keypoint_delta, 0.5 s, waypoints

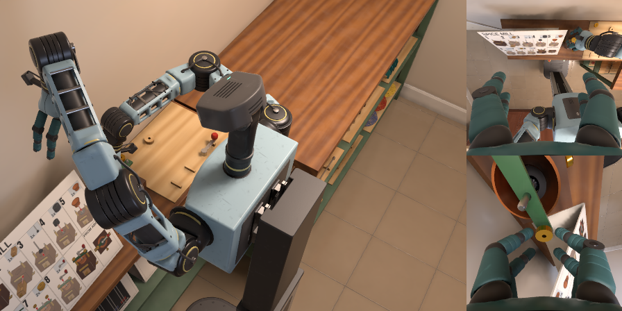R -255 1400 1072, -25 95 -19, 60 0 -80, 31, tips 19 -24 131, 19 24 131, -19 23 131, -19 -23 131. L -274 989 891, 0 100 0, 51 0 86, 112, tips 19 66 131, 19 -66 131, -19 -66 131, -19 66 131. Base. Camera 1572, 7 76 65, 100 -9 0

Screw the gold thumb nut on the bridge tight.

R476500507571500423586500526t500505500i500495500m500495500r500505500 L500500500500500500500500500 B500500500
